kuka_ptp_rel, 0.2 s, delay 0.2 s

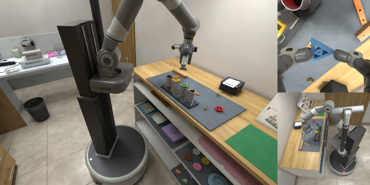R joints -11 24 25 106 -28 59 -57, 501 276 170, 1 2 -100, 14 99 2, 36, tips 0 -32 158, 30 95 176, 0 28 160, -30 95 176. Torso joints 775. Base. Camera 406 -704 605, -20 79 -58, 97 23 -2

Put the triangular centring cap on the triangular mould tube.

PTP_REL {A1 3.71, A2 -0.72, A3 -2.62, A4 0.74, A5 1.58, A6 -0.74, A7 1.37}
GRIP(21.7)
